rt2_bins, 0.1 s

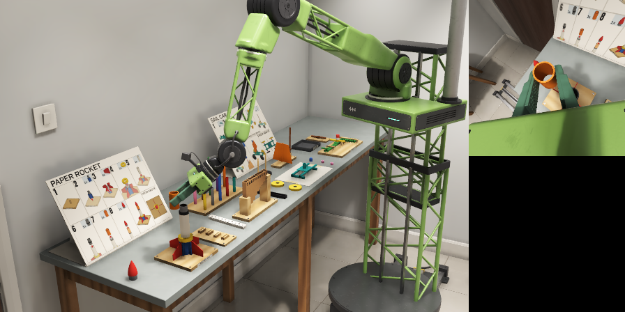R 1045 9 211, 73 -33 -60, -41 -91 -1, 29. Base. Camera 1743 1394 874, -53 -78 -32, -82 57 -3

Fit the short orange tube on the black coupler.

0 119 124 127 128 128 128 191 128 128 128
